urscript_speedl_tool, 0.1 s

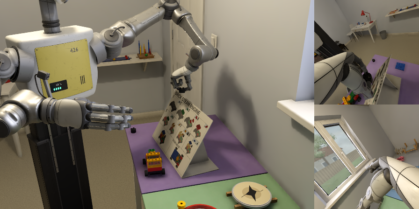R -115 324 721, 85 25 47, 52 -17 -84, 104, tips 9 -10 133, 25 112 135, 7 113 135, -11 113 131. L 103 559 1453, 9 99 13, 93 -3 -37, 14, tips 16 -30 121, 21 -71 123, 7 -49 67, -11 -46 60. Base. Camera 879, -1 40 92, 100 4 0

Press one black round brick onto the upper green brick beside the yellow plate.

speedl(in_tool([-0.001, 0.000, -0.003, 0.00, 0.00, 0.00]), a=5) # right
rq_move(0) # right
set_thumb([0.000, 0.000, 0.000]) # right
set_index([0.000, 0.000, 0.000]) # right
set_middle([0.000, 0.000, 0.000]) # right
set_ring([0.000, 0.000, 0.000]) # right
speedl(in_tool([-0.193, -0.119, 0.070, 0.01, 0.05, -0.16]), a=5) # left
rq_move(254) # left
set_thumb([0.000, 0.000, 0.000]) # left
set_index([0.000, 0.000, 0.000]) # left
set_middle([0.000, 0.000, 0.000]) # left
set_ring([0.000, 0.000, 0.000]) # left
set_base([0.000, 0.000, 0.00])
